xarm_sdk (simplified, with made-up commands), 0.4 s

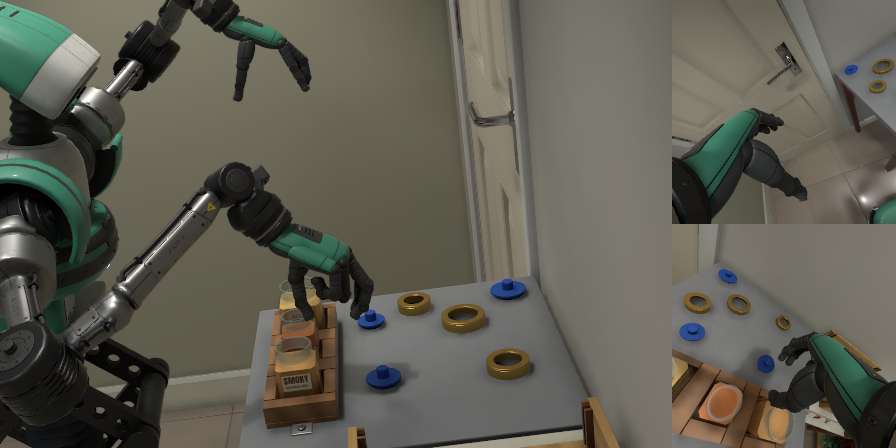R 463 -338 1027, 0 1 -100, 99 -17 0, 48, tips 15 15 124, 24 78 125, 7 79 125, -10 40 66, -21 39 59. L 424 169 1220, 0 0 -100, -100 0 0, 96, tips 15 12 123, 21 -106 124, 4 -106 125, -13 -107 122, -28 -104 102. Base. Camera 451 -1587 1623, 3 93 -36, 99 -8 -14
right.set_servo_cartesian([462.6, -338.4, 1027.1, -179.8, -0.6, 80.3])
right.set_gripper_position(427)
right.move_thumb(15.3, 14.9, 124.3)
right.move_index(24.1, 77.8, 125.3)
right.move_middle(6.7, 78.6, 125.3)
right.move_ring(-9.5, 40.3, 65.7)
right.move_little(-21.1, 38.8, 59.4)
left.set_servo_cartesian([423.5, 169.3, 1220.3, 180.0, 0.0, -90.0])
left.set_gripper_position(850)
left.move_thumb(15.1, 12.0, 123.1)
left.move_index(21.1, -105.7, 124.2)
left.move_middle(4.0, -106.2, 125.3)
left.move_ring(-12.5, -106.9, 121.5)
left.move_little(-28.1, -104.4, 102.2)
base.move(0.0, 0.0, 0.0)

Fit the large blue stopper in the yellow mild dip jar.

right.set_servo_cartesian([493.7, -314.4, 1026.7, -180.1, -0.5, 78.5])
right.set_gripper_position(236)
right.move_thumb(15.4, 26.3, 124.3)
right.move_index(24.1, 66.9, 125.3)
right.move_middle(6.7, 67.5, 125.3)
right.move_ring(-9.6, 40.2, 65.6)
right.move_little(-20.6, 38.9, 58.7)
left.set_servo_cartesian([424.1, 169.0, 1220.3, 180.0, 0.0, -90.0])
base.move(0.1, -0.1, 0.0)
